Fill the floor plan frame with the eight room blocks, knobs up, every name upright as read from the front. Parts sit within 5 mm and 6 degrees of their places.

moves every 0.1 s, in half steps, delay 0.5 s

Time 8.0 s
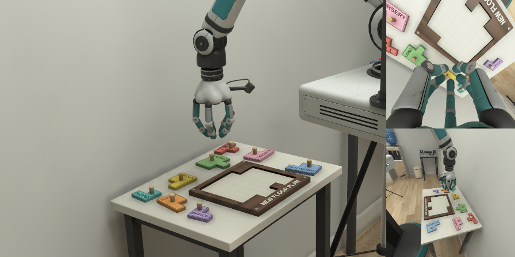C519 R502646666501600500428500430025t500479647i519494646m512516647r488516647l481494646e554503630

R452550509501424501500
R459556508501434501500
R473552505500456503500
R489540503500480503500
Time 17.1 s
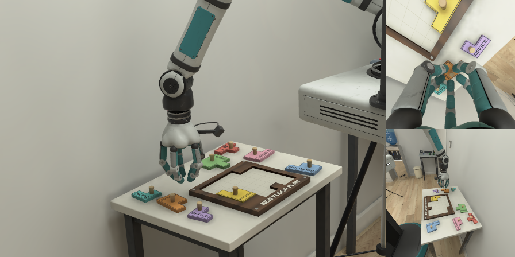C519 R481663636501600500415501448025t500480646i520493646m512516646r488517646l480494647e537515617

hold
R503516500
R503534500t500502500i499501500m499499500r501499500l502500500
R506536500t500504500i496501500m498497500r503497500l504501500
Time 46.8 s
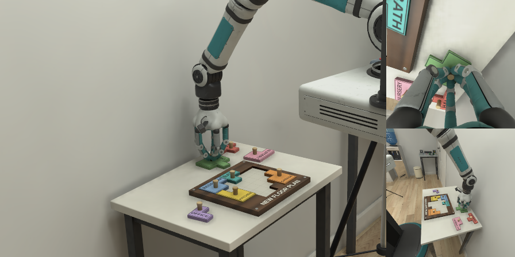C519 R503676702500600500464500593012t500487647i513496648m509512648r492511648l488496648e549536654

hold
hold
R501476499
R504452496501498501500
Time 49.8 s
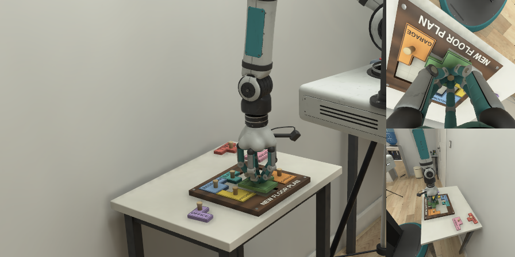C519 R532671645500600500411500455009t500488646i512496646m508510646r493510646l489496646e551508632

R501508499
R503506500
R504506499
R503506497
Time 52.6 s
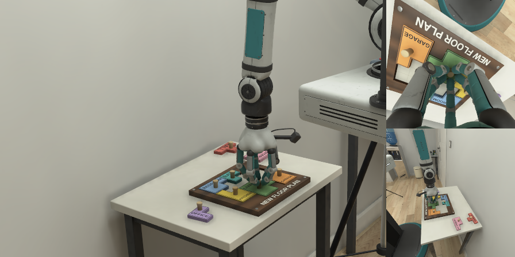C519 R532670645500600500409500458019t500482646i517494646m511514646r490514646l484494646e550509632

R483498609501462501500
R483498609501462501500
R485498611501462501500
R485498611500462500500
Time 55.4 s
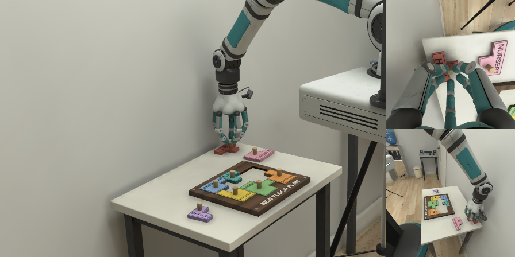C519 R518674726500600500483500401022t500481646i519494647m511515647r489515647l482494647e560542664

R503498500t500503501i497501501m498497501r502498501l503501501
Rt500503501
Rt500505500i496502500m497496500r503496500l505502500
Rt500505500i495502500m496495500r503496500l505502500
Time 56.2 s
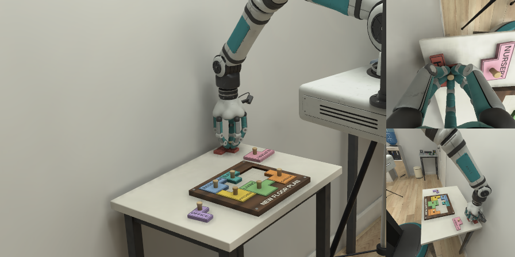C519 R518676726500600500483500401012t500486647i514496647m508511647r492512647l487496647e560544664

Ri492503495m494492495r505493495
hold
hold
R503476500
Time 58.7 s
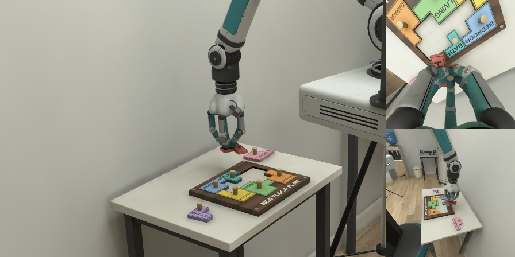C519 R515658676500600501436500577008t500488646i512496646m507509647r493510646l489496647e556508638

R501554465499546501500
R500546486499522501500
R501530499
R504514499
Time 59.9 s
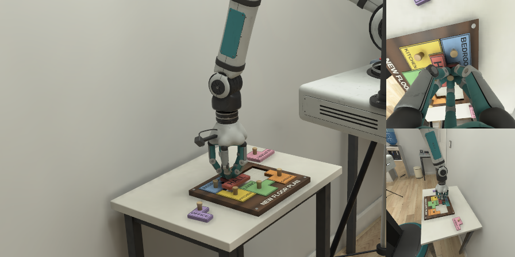C519 R514671656500600500527500596008t500488646i512496646m507509646r493510646l489496647e547514633

R503506500
R503506500
R503506500
R503506500
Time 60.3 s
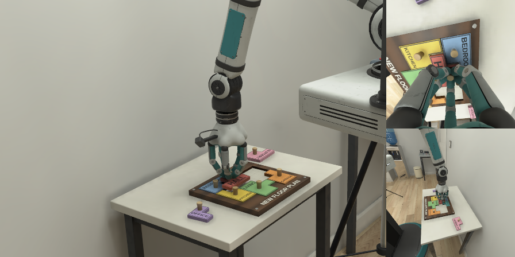C519 R514671656500600500525500597008t500488646i512496646m507509646r493510646l489496647e547514634

R501506499
R501506499
hold
R503498497
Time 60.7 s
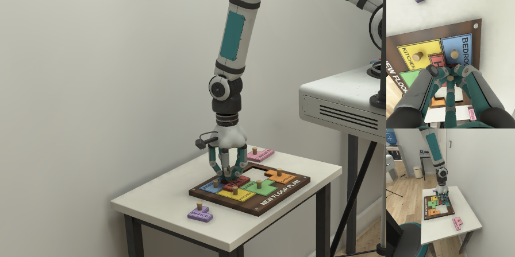C519 R514673656500600500524500597008t500488646i512496646m507509646r493509646l489496647e546516634

R503498497
hold
hold
Rt500505497i494501497m497494497r504495496l507503496
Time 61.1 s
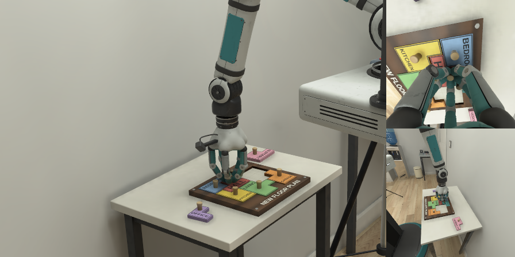C519 R514674656500600500524500597008t500488646i512496646m507509646r493509646l489496646e545517635

Rt500502499i498500499m499498499r501498499l502501499
Rt500499500i501500500m500501500r499500500l500499500
Rl499499500
Rt500499500i501500500m500500499r500500499
Rt500499500m501500500r500501500l499500500
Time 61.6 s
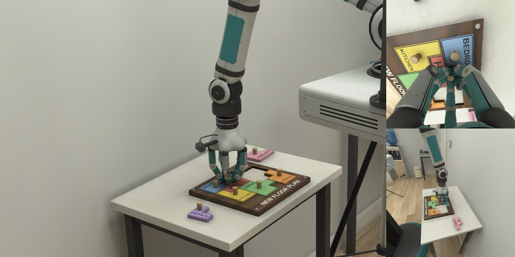C519 R514674655500600500524500597008t500488646i512496646m507510646r493510646l489496646e545517634

Rt500497500i503499500m502502500r498502500l497499500
Rt500497500m503503500r498503500
Rt500497500l497499500
Rm501502500
R503494500i501499500r499501500
R503478500l499500500
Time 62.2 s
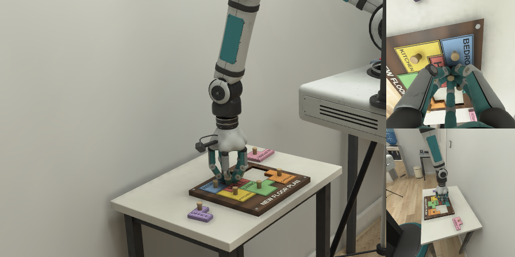C519 R514674655500600500524500597012t500486646i514496646m508511647r492512647l487496647e545517634

R500460497500498500500t500498500i502499500m501501500r499501500l498499500
R488442478500484500500t500497500i503499500m502502500r498502500l497499500
R474436455500470500500
R462456435500456500500
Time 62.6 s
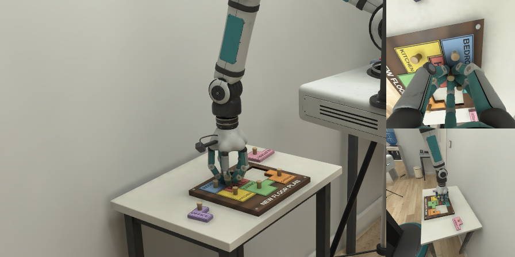C519 R514674655500600500524500597019t500483646i516495646m511514647r490514646l484495647e545517634

R452482423500446500500m500501500
R449496417500442500500
R449500417500442500500
R452508420499444501500
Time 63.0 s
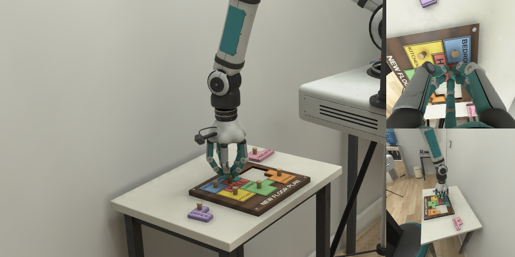C519 R512665652500600500516500599023t500480646i518494646m512515647r489515646l482494647e548508628

R457518427497450500500
R472526451500466500500
R488530475500482500500
R497520492499494501500
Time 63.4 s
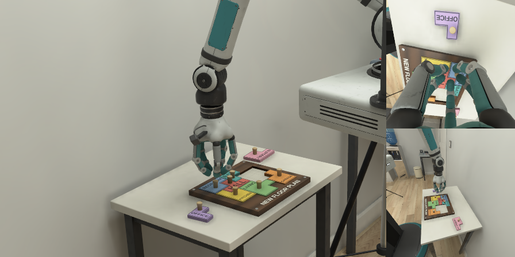C519 R502661638500600501482499598025t500480646i519494646m512516647r488516646l481494647e545507619

hold
R503498500
hold
R503502500
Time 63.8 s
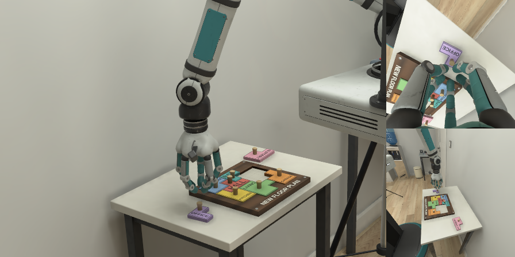C519 R493666622500600501447500585025t500480646i519494646m512517647r488516646l481494647e537513610

R503516500
R503532500t500501500i499500500m499499500r501499500l502501500
R501536501t500502500i498501500
R503530500t500503499i496502498m497496498r503496498l505502498
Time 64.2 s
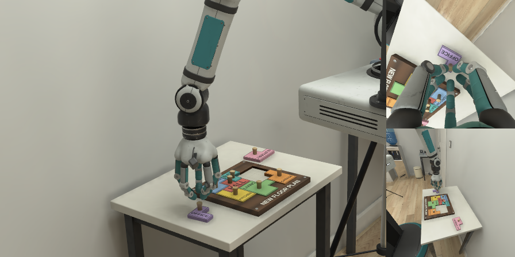C519 R492668622500600500446500584025t500480646i519494646m512517647r488516646l481494647e537514610

R503514500t500501500i499500500m499499500r501499500l501500500
hold
Rt500503499i497501499m498497498r502497499l504501498
Rt500501500i500500501m500499500r500500501l501500500
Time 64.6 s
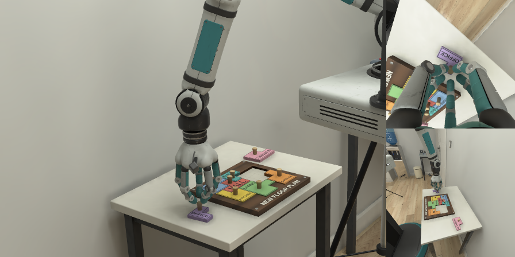C519 R492672622500600500446500584024t500480646i519494646m512516647r488516646l481494647e535517611

Rt500503501i497501501m498497501r502498501l503501501
Rt500503501i497501501r502497501l502501501
Rt500504500i495502500m498497500r503496500l504502500
Rt500505500i495502500m497495500r503495500l505502500
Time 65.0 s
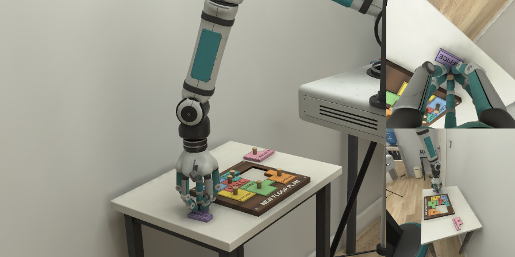C519 R492676622500600500446500584019t500482646i517494646m510514646r490514646l484495646e533520611

Rt500502500m498497500l503501500
Rt500503498i495502497m497496497r503495497l505501497
Rt500506495i491503493m494492493r506492493l509503493
hold
Rl508503495
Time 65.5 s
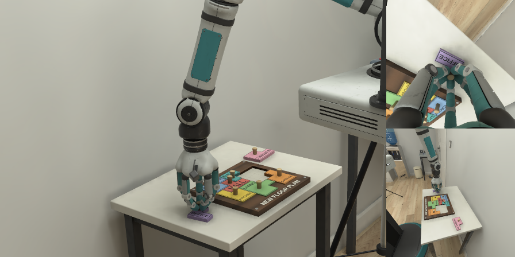C519 R492676622500600500446500584012t500486647i514496647m508512647r492511647l487496647e533520611

Rt500505498i492502496m495494496
hold
hold
R503476500
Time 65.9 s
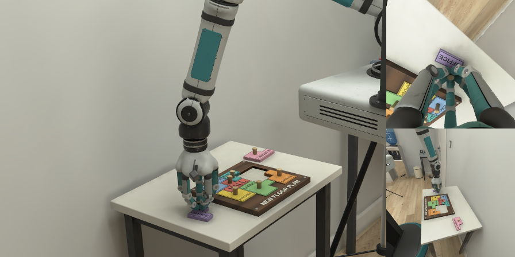C519 R492676622500600500446500584008t500488646i512496646m507510646r493509647l489496646e533520611

R504450501500498500500
R513424513500486500500
R529414528500470500500
R547436549500452500500
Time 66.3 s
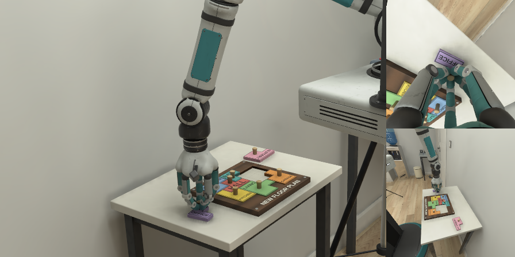C519 R492676622500600500446500584008t500488646i512496646m507510646r493509646l489496646e533520611

R562468563500436500500
R566488570500428500500
R567496571501426499500
R567498571501426499500
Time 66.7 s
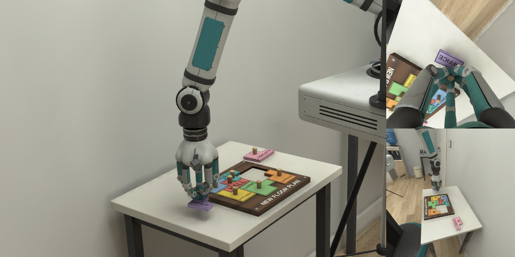C519 R493666623500600500442500582008t500488646i512496646m507510646r493509646l489496646e538512611

R567500571501426499500
R567502571500426500500
R566506570500428500500
R559528563501436499500
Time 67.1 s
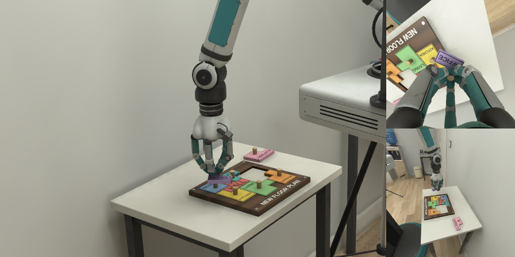C519 R507657638499600500410500543008t500488646i512496646m507510646r493509646l489496646e549503620

R547550549501448499500
R529554528501468499500
R511544511501486501500
R504526501
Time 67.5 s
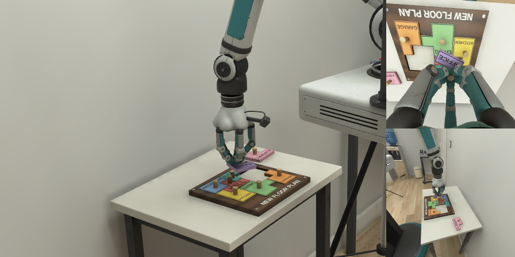C519 R521658653499600499401499489008t500488646i512496646m507510646r493509646l489496646e556502631

R503510500
hold
hold
R501498499
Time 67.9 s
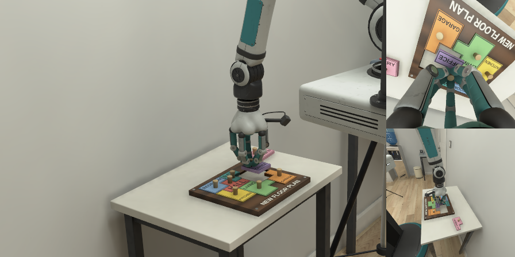C519 R529667662500600499409500459008t500488646i512496646m507510646r493509646l489496646e556509639

hold
hold
R503500500500504500500
R503502500500508500500
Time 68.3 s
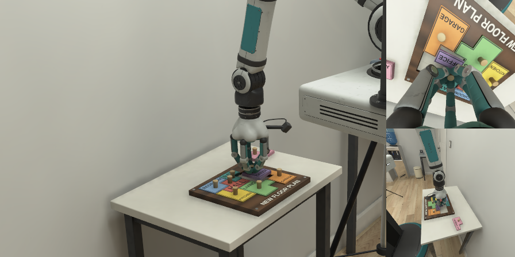C519 R529671663500600500410500457008t500488646i512496646m507510646r493509646l489496646e554512640

R503504500
R503504500
R503506500
R503506500
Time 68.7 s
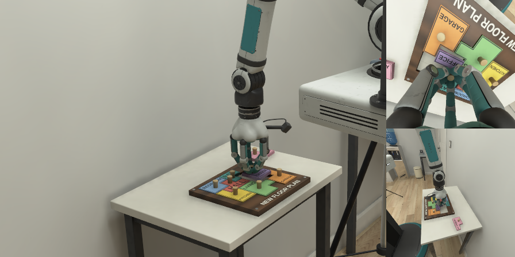C519 R529671662500600500409500459008t500488646i512496646m507510646r493509646l489496646e554512640

R503508500
R501508499
R503506497
R504504496
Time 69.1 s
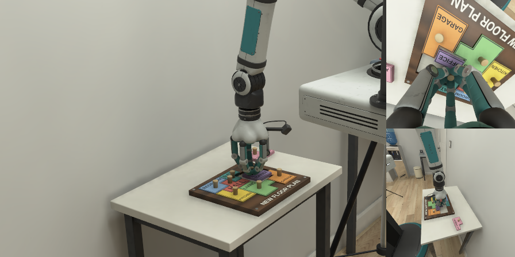C519 R529672662500600500408500461008t500488646i512496646m507510646r493509646l489496646e553513641

R503502494
hold
R503500497
hold
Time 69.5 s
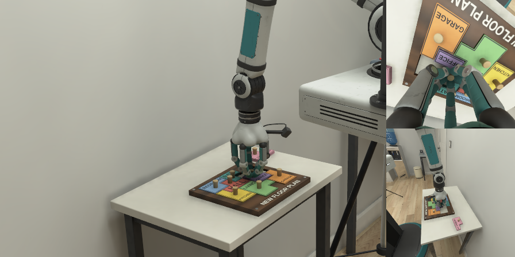C519 R529674662500600500408500461008t500488646i512496646m507510646r493509646l489496646e553514642

hold
Rt500503498i496501498m498497498r503497498l504501498
Rt500501500i499500500m500499500r501500500l501500500
Rt500499500i501500500m500501500r500501500l499500500
Rm500501500r500501500
Rt500499499i501500499m501501499r499501499l499500499
Rt500499500i502499500m501501500
Rt500496500i503499500m502503500r498502500l497499500
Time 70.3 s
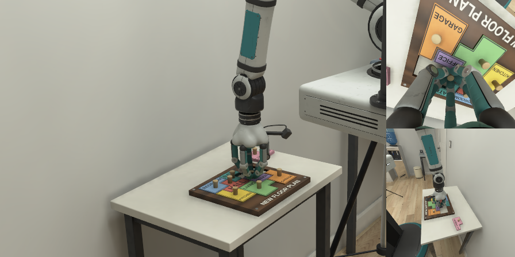C519 R529675662500600500408500461010t500487647i512496647m508510646r492510647l488496646e552515641

Rt500497500l497499500
Rr498502500
Ri502500500r499502500
R503486500m501501500
R503466500l499500501
R504448515500498500500t500497501i503499501m502503501r498503501l497499501
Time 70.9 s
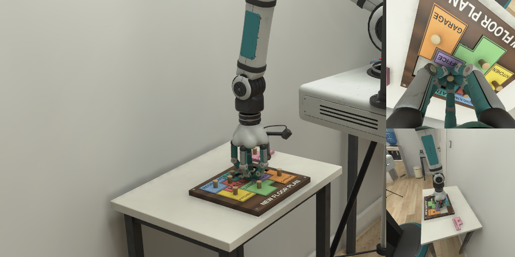C519 R529675662500600500408500461014t500485646i514495646m509512646r491512646l486495646e552515641

R508436547500492500500
R514446580500486500500r499502500
R517470603500484500500t500499500m501501500
R519490616500482500500
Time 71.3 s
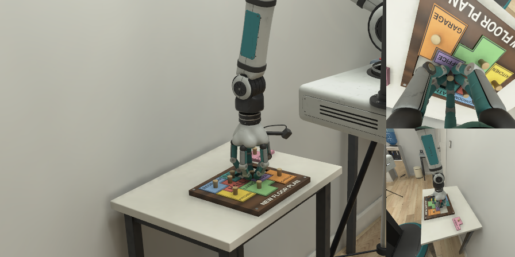C519 R529673662500600500408500461018t500483646i517495646m510514646r490514646l484495646e554512640

R517498620500480500500
R517504617501482499500
R517510612501482499500
R515522587501486501500
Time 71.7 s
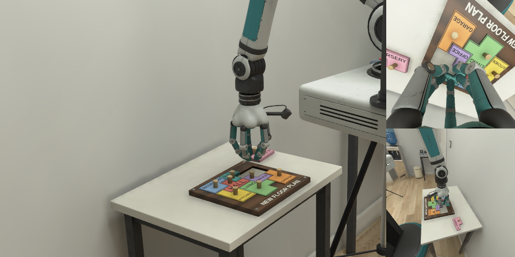C519 R531661674500600500411500454024t500480647i519494647m512516647r488516647l481494647e562507644

R511532552501492501500
R506528523
R502512507
hold
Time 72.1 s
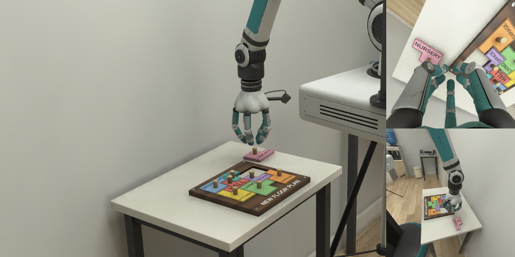C519 R534662700500600499419500442025t500480647i519494647m512517647r488516646l481494647e567516655

hold
R501516499
R501534499t500502500i498501500m499499500r501499500l502501500
R501538499t500501500r500499500
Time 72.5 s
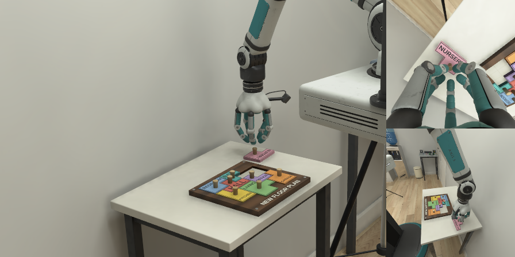C519 R536668711500600499422499438025t500480647i519494647m512517647r488516646l481494647e567522660

R500530500t500504498i494502497m496495497r503495497l506502497
R501516499t500502500i498500500m499499500r501499500l502500500
Rt500501500i499500500l501500500
Rt500502499i496501498m498497499r502497499l504501498
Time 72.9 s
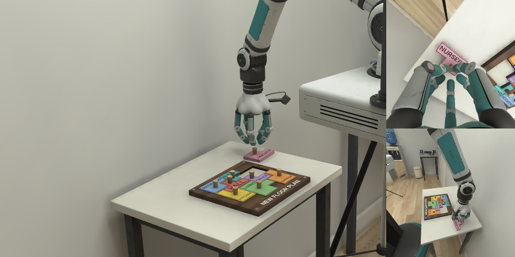C519 R536670711500600500422500438025t500480647i519494647m512517647r488516646l481494647e566525661

Rt500501500i499500500m500500501r500500501l501500500
Rt500504501i497501501m498497501r502498501l503501501
Rt500503501m498497501r502498501
Rt500504500i496501500m497495500r503496500l504501500
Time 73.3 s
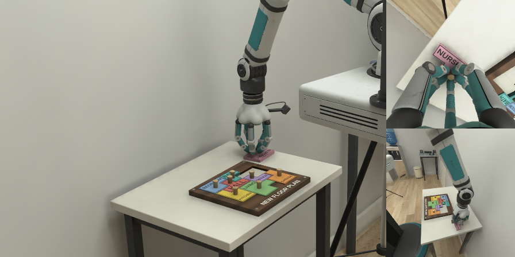C519 R535676711500600500422500438019t500483646i516495646m510515646r490514646l484495646e565529662

Rt500505500i494502500m496495500r503495500l506502500
Rt500502499i497501498m498497498r502497498l503501498
Rt500505497i492503495m495493495r504494495l508503495
Rt500506495i490503493m494491493r506492493l510503493
Ri491503494m494492494
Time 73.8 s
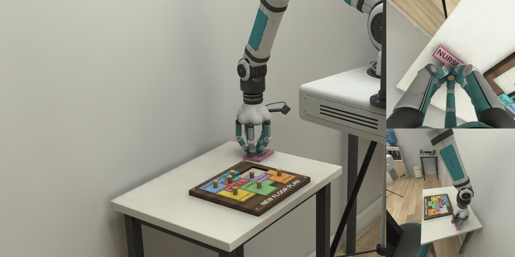C519 R535676711500600500422500438013t500486647i513496647m509512647r491512647l487496647e565528662

Rt500505497
Rr505494496l508503495
hold
hold
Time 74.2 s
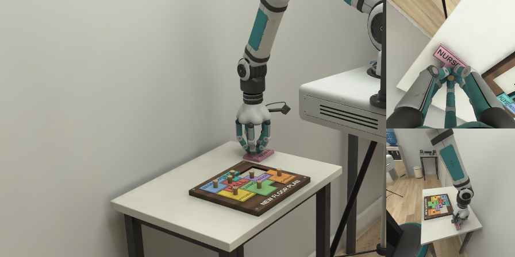C519 R535676711500600500422500438009t500488646i511496647m507510647r492511646l489496647e565528662

R501478499
R503452497500502500500
R503426491500516500500
R501414484500536500500
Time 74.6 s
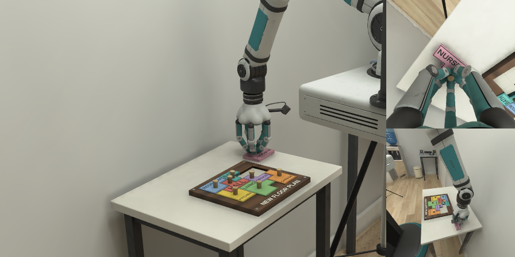C519 R535676711500600500422500438008t500488646i511496646m507510646r493510646l489496646e565528662

R500434472500564500500
R499466463500588500500
R499488460499598499500
R498496459497600500500
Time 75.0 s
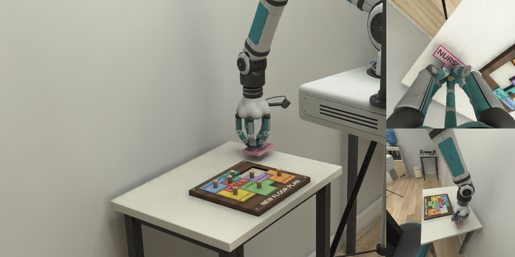C519 R536669710500600500420500439008t500488646i511496646m507510646r493510646l489496646e566525660

R499498458499600501500
R501498459500598500500
R499498460500596500500
R498498462500596500500
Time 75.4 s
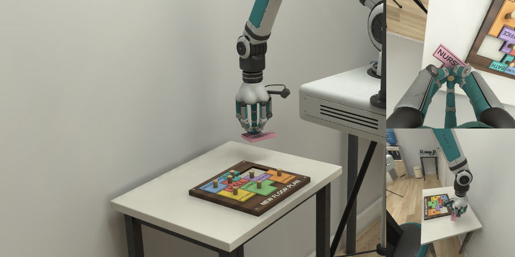C519 R535658703500600500400500497008t500488646i511496646m507510646r493510646l489496646e568512653

R501498462499596501500
R499498460499596501500
R499498460500596500500
R501498459500596500500
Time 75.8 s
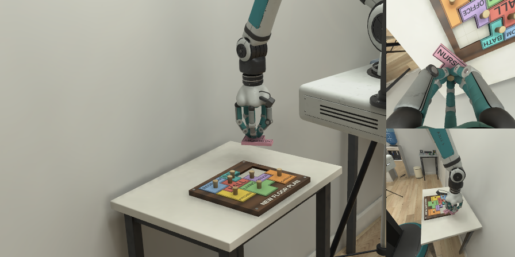C519 R534658694500600500424500566008t500488646i511496646m507510646r493510646l489496646e567509649

R499498460500596500500
R501500462499596501500
R501506462499596501500
R501526465500586500500
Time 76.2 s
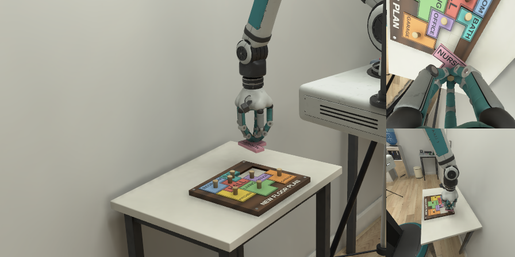C519 R534658685500600500487500599008t500488646i511496646m507510646r493510646l489496646e566506646

R501548470500574500500
R501554479500548500500
R501546490500520500500
R503528497
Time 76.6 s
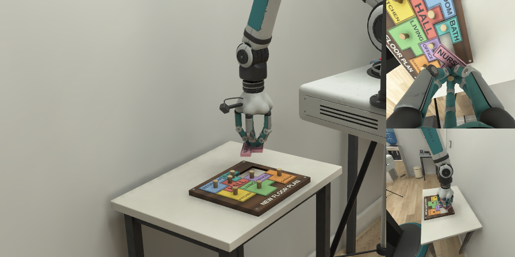C519 R533658677500600500556500583008t500488646i511496646m507510646r493510646l489496646e564505642

R503510500i492502496l508504495
R503500500
R503500500
hold
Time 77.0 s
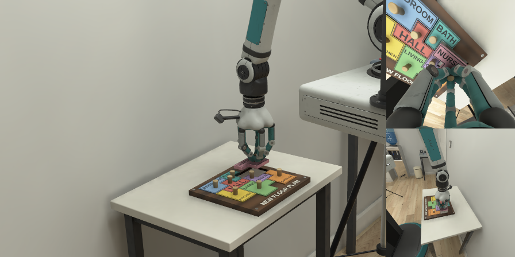C519 R533669672500600500582500557008t500488646i511496646m507510646r493510646l489496646e559511645

hold
R501498501
R503500503500496500500
R504504501
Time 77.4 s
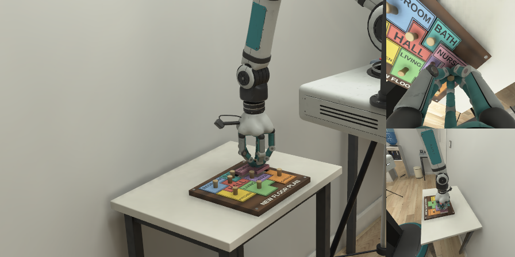C519 R533671672500600500582500557008t500488646i511496646m507510646r493510646l489496646e558513646

R503506500
R501506499
R501506499
R503506500
R503506500
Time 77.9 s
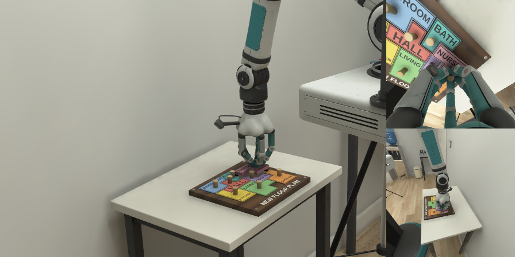C519 R533671673500600500582500558008t500488646i511496646m507510646r493510646l489496646e558513646

R501506501
R501504501
R503502500
hold
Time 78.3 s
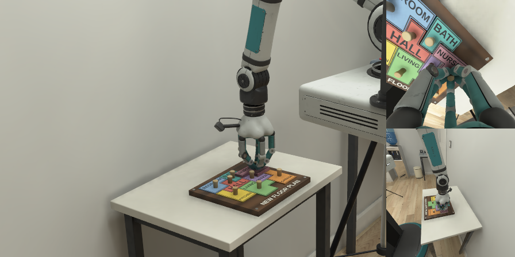C519 R533673673500600500581500558008t500488646i511496646m507510646r493510646l489496646e557515647

hold
Rt500504498i494502496m496494496r503496497l506503496
Rt500501499i498501499m499498499r501498499l502501499
Rt500499500i501500500m500501500r500501500l499500500
